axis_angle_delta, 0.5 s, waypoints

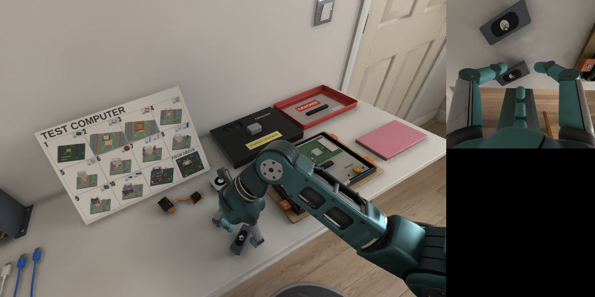R 125 293 50, 0 0 -100, 34 -94 0, 55, tips 0 -36 153, 31 18 153, -31 18 152. Base. Camera -113 183 559, 65 36 -67, 37 -92 -13

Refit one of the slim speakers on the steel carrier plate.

position: 0.0 -0.1 -2.6; rotation: -0.84 0.20 -0.51 0.6; gripper: 3.2; thumb: 0.0 1.0 -0.1; index: -1.0 -0.5 -0.2; middle: 0.8 -0.5 -0.1
base: 0.0 0.0 0.0
